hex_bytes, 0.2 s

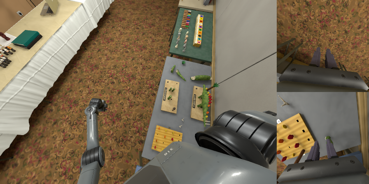R 459 870 -198, 0 100 0, 87 0 -49, 26. L -318 886 177, 0 100 1, -7 -1 100, 20. Base. Camera 994, 0 93 36, 100 0 0

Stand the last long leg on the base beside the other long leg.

6E88BF81C8037FE6FEB9D800800800800800800CA3800800800
